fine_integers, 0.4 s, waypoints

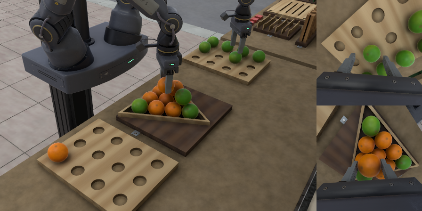R 435 -53 132, 0 0 -100, -77 64 0, 56. L 459 448 100, 0 -1 -100, -76 65 0, 70. Base. Camera 952 -806 701, -48 66 -58, 79 61 3
43480,-5278,13162,13365,-28427,25,5578,45868,44752,10031,13158,-28498,73,6954,0,0,0

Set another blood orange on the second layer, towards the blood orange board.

43496,-5304,13182,13381,-28437,-13,5349,45840,46216,9624,13379,-28428,2,6954,-6,-5,0
